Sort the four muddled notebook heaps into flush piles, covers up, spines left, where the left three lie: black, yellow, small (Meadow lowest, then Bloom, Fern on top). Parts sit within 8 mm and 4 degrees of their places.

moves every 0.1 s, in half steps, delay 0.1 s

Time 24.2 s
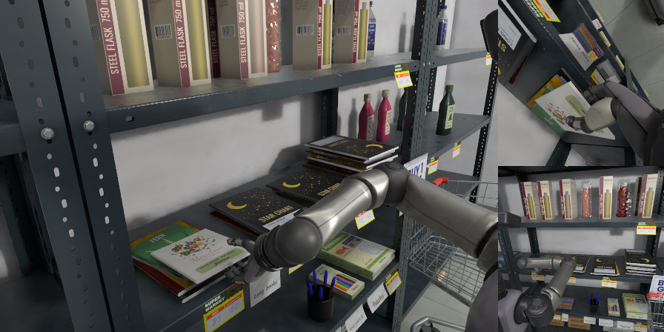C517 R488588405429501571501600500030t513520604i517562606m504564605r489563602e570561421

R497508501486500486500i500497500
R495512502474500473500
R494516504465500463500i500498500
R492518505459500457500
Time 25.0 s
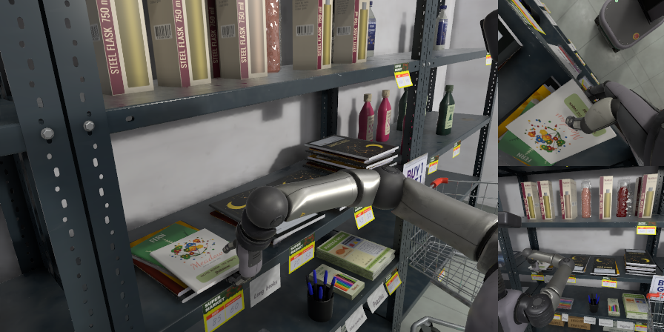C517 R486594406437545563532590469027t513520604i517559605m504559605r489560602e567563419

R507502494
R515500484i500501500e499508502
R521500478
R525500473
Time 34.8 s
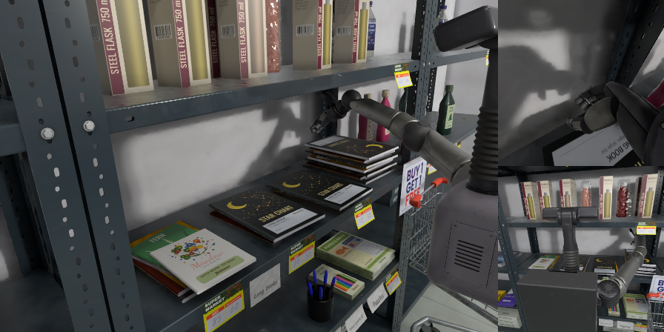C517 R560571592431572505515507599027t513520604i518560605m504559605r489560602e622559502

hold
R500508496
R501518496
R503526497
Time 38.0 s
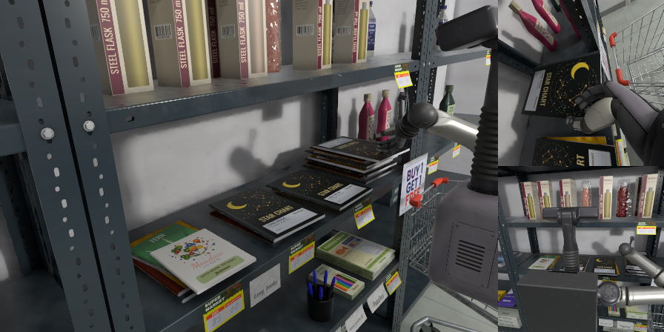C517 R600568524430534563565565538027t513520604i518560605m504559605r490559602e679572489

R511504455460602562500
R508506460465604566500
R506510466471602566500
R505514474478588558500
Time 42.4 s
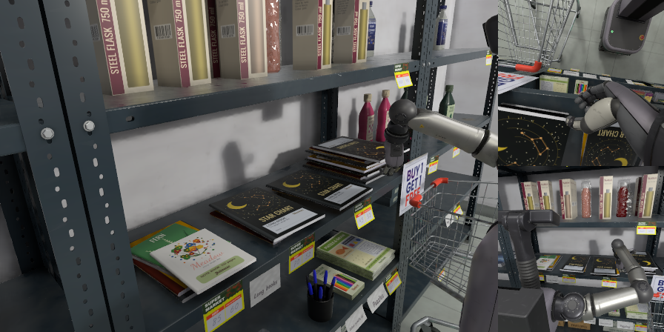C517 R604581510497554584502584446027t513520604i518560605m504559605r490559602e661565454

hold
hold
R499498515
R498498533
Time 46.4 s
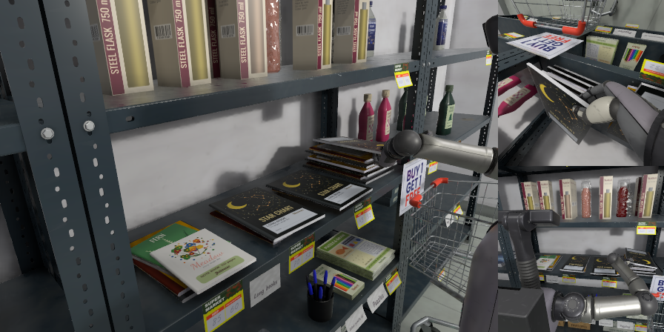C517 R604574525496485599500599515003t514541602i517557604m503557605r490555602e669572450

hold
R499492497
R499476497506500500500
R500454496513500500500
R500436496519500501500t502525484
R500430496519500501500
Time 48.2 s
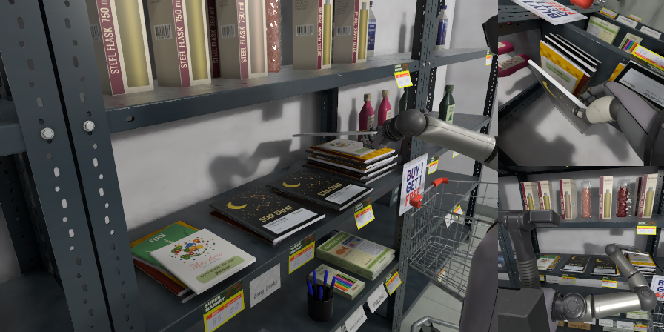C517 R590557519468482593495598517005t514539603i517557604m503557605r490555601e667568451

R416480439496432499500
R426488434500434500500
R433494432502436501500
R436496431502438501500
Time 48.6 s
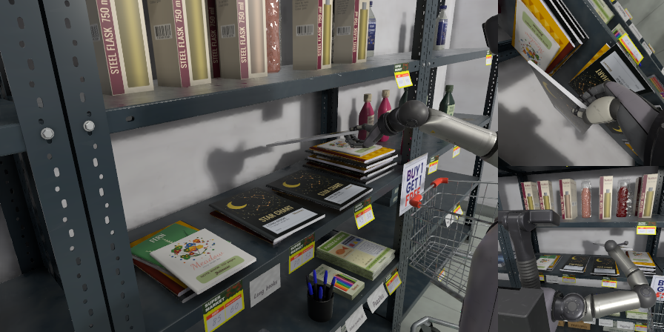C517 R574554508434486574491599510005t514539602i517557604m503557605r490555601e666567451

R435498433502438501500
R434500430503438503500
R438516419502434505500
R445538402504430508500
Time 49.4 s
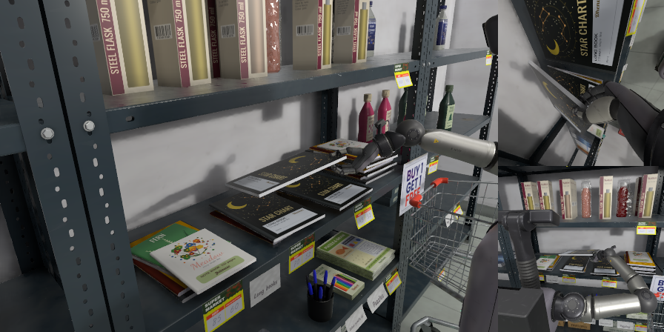C517 R553566476402480504480598502005t514539602i517557604m503557605r490555601e668570450

R491604445499472504500t502527482
R495596473500486494500
R497580490503496486500
R500560496504500484500
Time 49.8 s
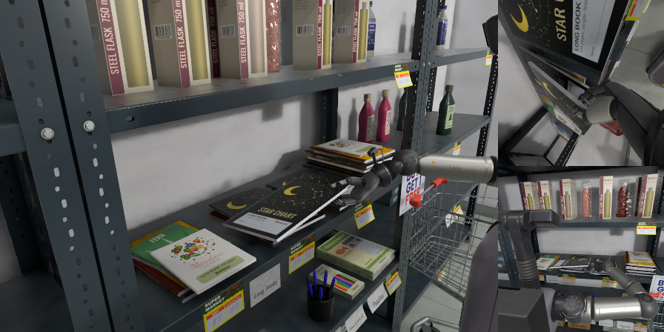C517 R552583467403479488479598498005t513539602i517557604m503557605r490555601e670575449

R500536496
R499518497498500495500t501521488i500488496m500493498r500498500
R499506497t500507497i500496499m500498499r500499500
R498500499496500499500t500499500i500501500m500501500r500500499
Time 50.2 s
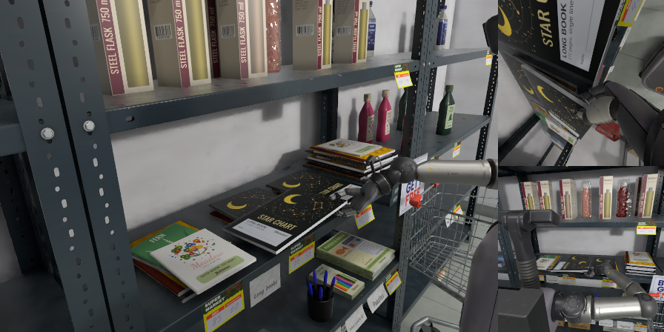C517 R552590466402485487485599499004t512540602i517556605m503557605r489556602e669575450

Rt501498500i500502500m500502500r500501500
R499498497t501497500i500504500m500503500r500502500
Rt501496500i500505500m500504500r500503500
Rt500485501i500507500m500505500r500505500
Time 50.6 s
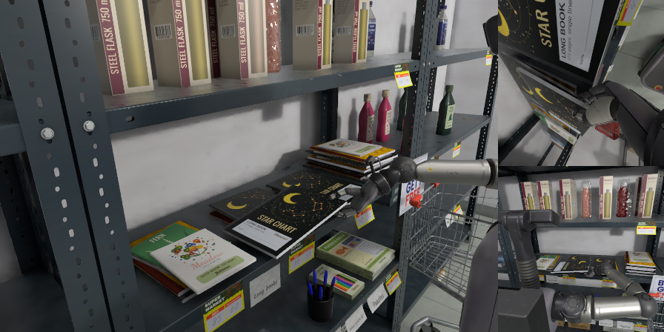C517 R552590466402485488485599498010t513537603i517559605m503560605r489559602e669575450

Rt500485501m500504500r500505500
Rt500488501i501503500r501504500
Rt500494501i501502501m500501500
Rt500497501
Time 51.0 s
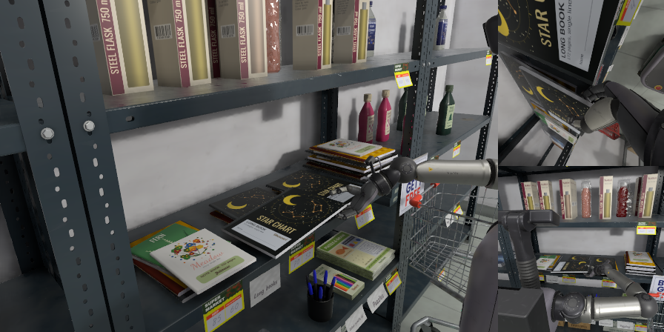C517 R552590466402485488485599498030t513522604i517565605m503565605r490565602e669575450

hold
Rt500499500m501500500r500499500
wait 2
Rm500499501r499498500
hold
Rm500498500r499497500
Ri501499500
Rr500497500
hold
Ri500499499r501498500
Rm499500500
hold
Ri500501500
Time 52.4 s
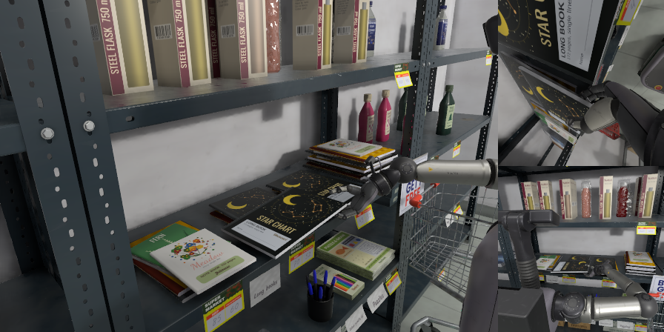C517 R552590466402485488485599498033t513520604i518565605m503565605r490564602e669575450

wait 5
Ri499501501
hold
Rr500498500
hold
Ri501499500
hold
hold
hold
Ri500500499m501498500
Rm501496500
Rm500495500r500499499
hold
Rm500496499
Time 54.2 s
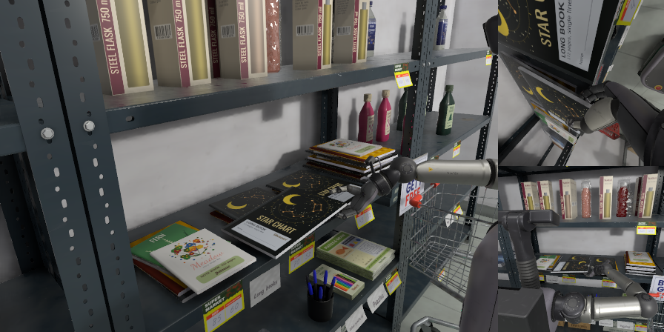C517 R552590466402485488485599498032t513520604i518566605m504562606r490563602e669575450

Rm500496499r500501500
Rr500499501
Rm500496499r500497501
hold
Ri500500501r500498500
hold
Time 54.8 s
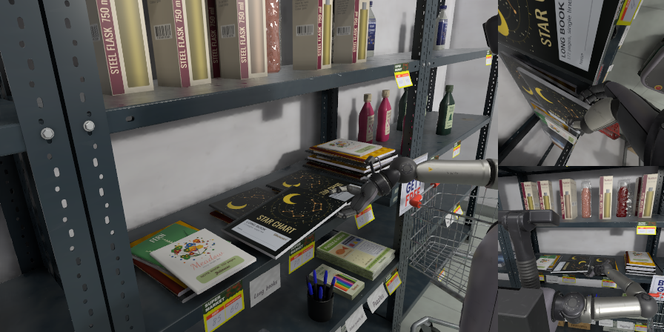C517 R551590466402485488485599498031t513520604i518566605m503560605r490561602e669575450

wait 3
R498500499501500498500
R496502499502500488500
R494506498504500474500
R491510496507500453500e458480527
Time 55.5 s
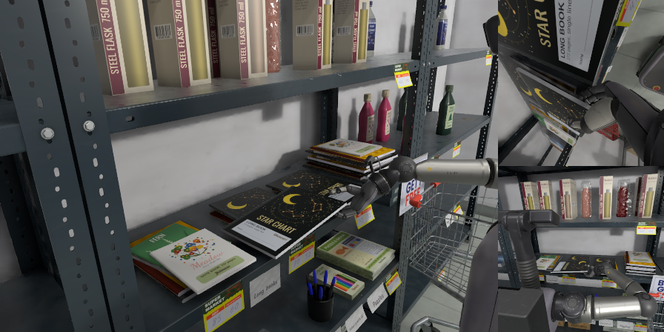C517 R551591466401489488489599498030t513520604i518566606m503559605r490560602e669574450

R488514498509500435500m501498500e438466534
R484516496512500423500
R482516497512500421500m500499500
R484512496510502433500i500499499m500499500
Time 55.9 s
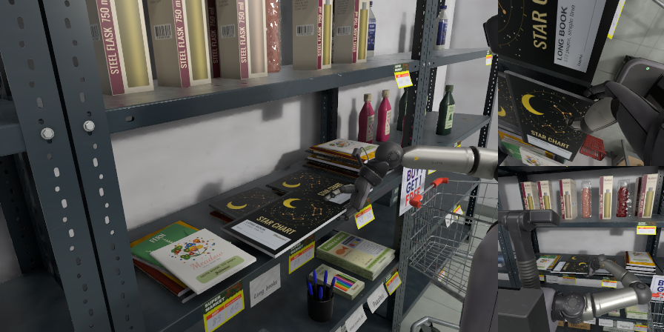C517 R550595466404526487526596503030t513520604i518566606m504558605r490560602e660569455

R490510498508502450500
R504506500505502470500m499500500
R521502501m500501500
R539500504
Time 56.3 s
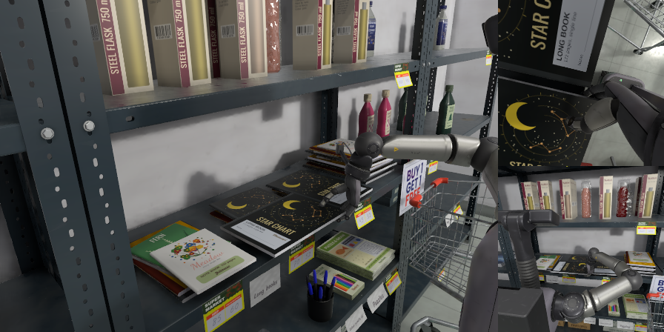C517 R549597466416553490552585506029t513520604i518565605m503558605r490560602e646561459

R552498504i500499500m500501500
R554498505i500497500
R547498505i500495500
R529500502
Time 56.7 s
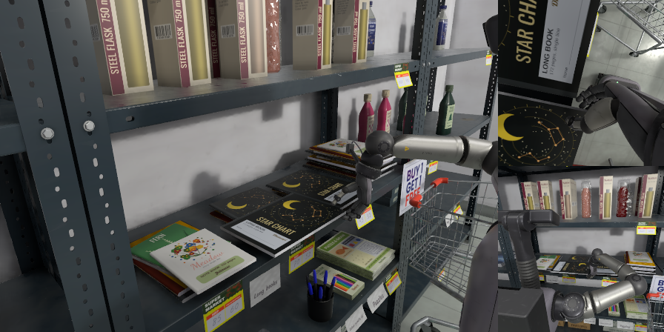C517 R557597467416553490553585506029t513520604i518563605m503559605r490560602e653563457

hold
R503500497
hold
hold
R519490471501512492500
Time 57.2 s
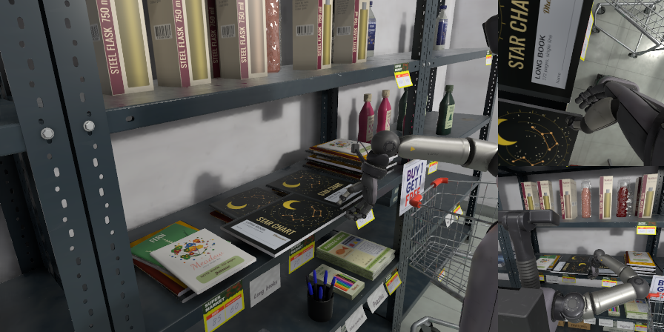C517 R560597467416553490553585507027t513520604i518560605m503559605r490560602e656565456

R536480443501524485500
R542474422500538477500
R535474417499546470500
R510482427496556464500
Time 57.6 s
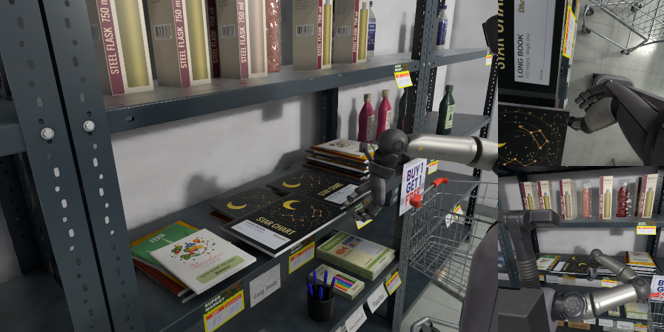C517 R564596462418557497557582502027t513520604i518560605m503559605r490560602e658564455

R485490439493562461500
R463496444491560462500
R448496444489552468500
R434498443491538478500
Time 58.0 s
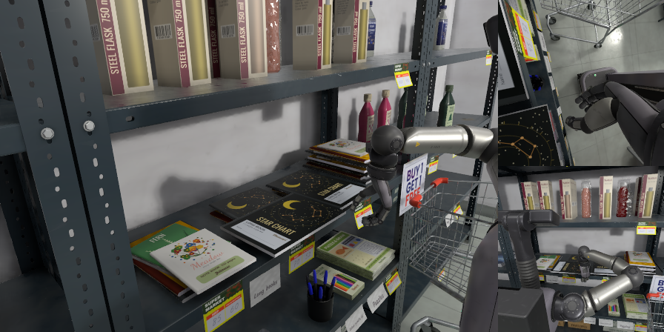C517 R565593450438575522571566475027t513520604i518560605m503559605r490560602e645554457

R418498446494524487500e385464493
R400500452496512492500
R389500460497508497500
R394500475
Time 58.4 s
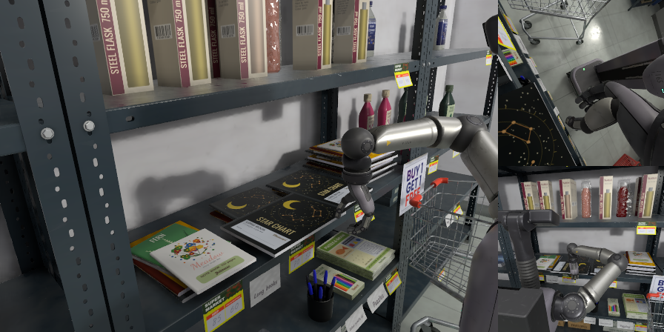C517 R552593441451582529571557459027t513520604i518560605m503559605r490560602e625546456

R407500491
R430498510500500500500
R448498525
R457498535
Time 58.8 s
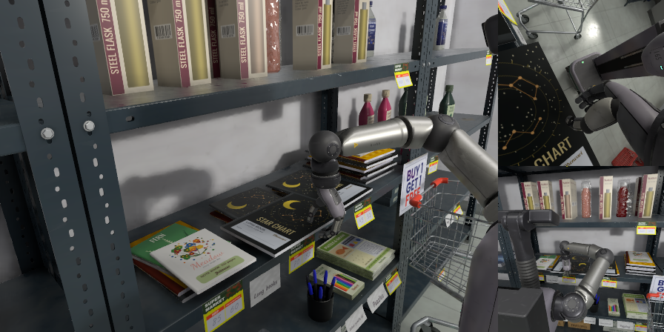C517 R536594439452583529571556457027t513520604i518560605m503559605r490560602e609544453

R460498538i500499500
R463500537
R464498533i500498501
R473498526
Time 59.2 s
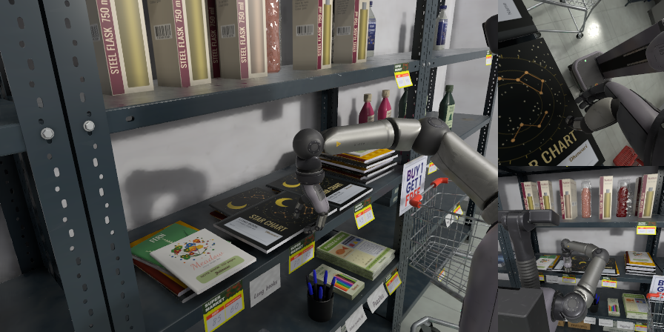C517 R529594446453583529571555457027t513520604i518560605m503559605r490560602e603546451

R480498518
R488500508i500498500
R495498502
R505494493
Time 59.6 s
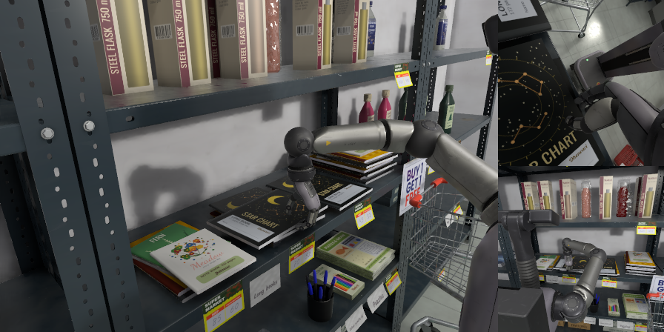C517 R525594450453583529571555457027t513520604i518559606m503559605r490560602e600547450

R511486487503502503500i500499499
R515478482513508518500i500500499
R515472478525516537500
R515464476537526555500
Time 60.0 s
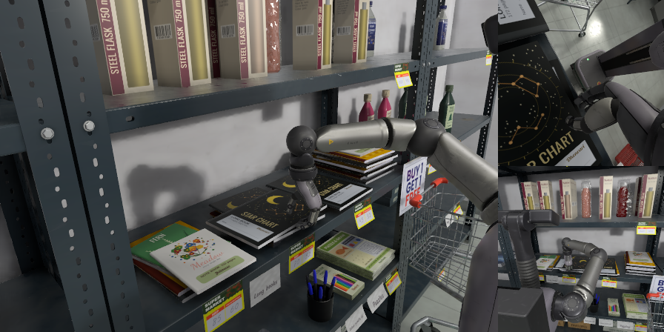C517 R526592449451581531569558457026t513520604i518558605m503559605r490560602e602545451

R515458471546530564500i500501500e571462499
R517448461546528560500
R515444454539522549500
R511456464525514531500
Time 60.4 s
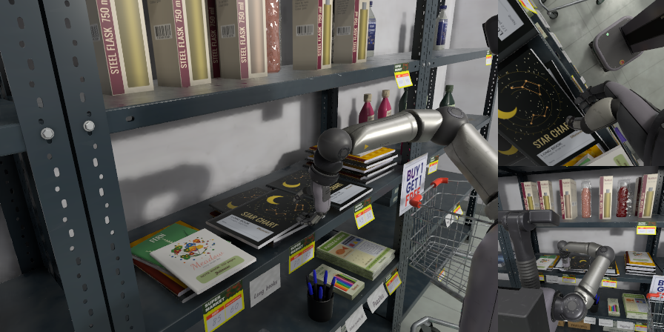C517 R528584445435550557538586468027t513520604i518559605m503559605r490560602e614539450

hold
hold
hold
R501500498
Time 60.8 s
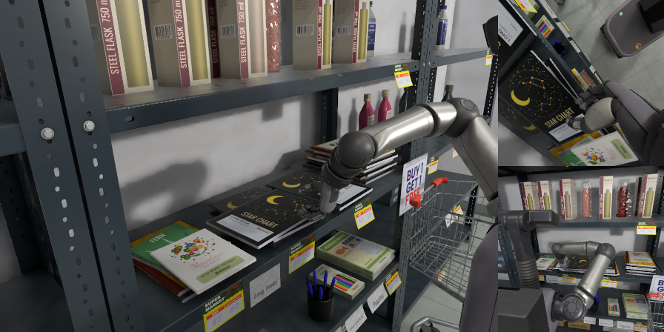C517 R529578441433534566524594476027t513520604i518559605m503559605r490560602e616534448

R499500502503498499500
R498502529507488488500
R493504566515476476500
R489506605523460462500
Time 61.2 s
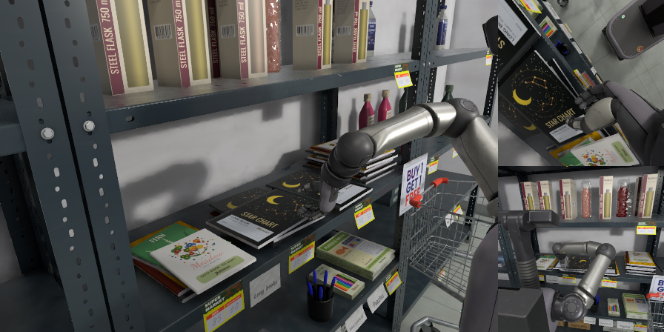C517 R529579444432535564529593479027t513520604i518559605m503559605r490560602e616535448

R485508631530446454500
R483508654539434448500
R482508668544426444500
R479508682551420444500
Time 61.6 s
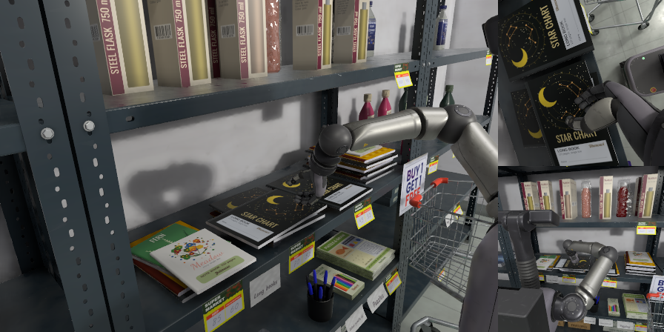C517 R526580466425545548555583509027t513520604i518559605m503559605r490560602e617539451

R479510688556414446500
R478512690559410452500
R479512687559408456500
R478512678557410462500
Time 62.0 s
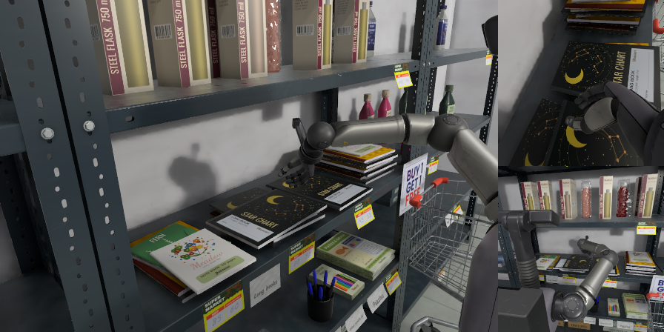C517 R523583498422558525559553561027t513520604i518559605m503559605r490560602e616545454

R479512665555414467500
R480512644548424473500
R482512621544434480500
R487514591533450487500
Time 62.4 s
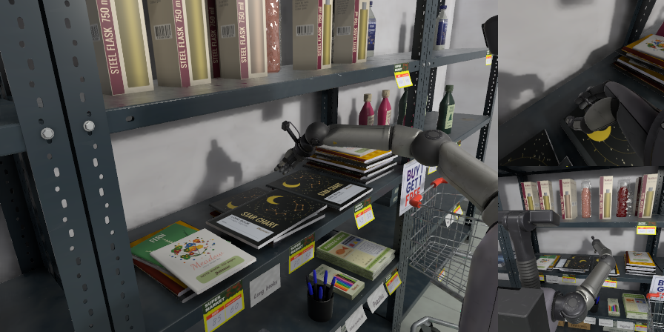C517 R520586525428569505527521594027t513520604i518559605m503559605r490560602e609554457

R492518561524466494500
R496524533514480497500
R498528512
R499528502
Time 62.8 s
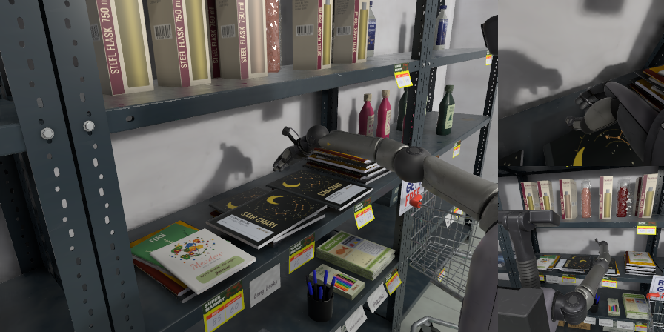C517 R519590535431572500508508599027t513520604i518559605m503559605r490560602e599564456

R500524496
R512514485
R528506472
R538498461
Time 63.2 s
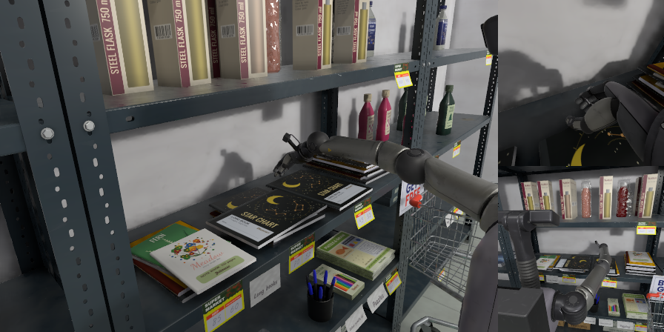C517 R520594535431572500507507599027t513520604i518559605m503559605r490560602e601566457

R541498458
R529500468
R513496482
R503476493
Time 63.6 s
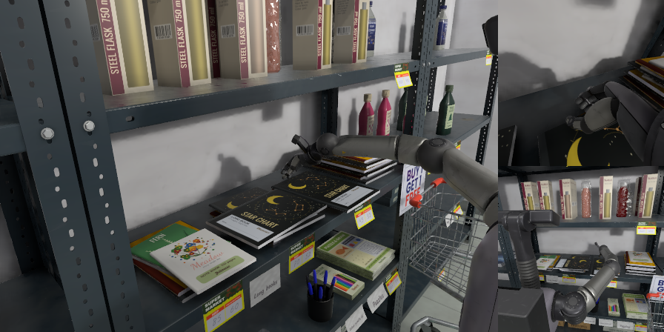C517 R526594529431572500508507599027t513520604i518559605m503559605r490560602e615561460

R502456494497504501500r500499499
R522452482489520502500
R548464463476540506500
R588478437459572512500
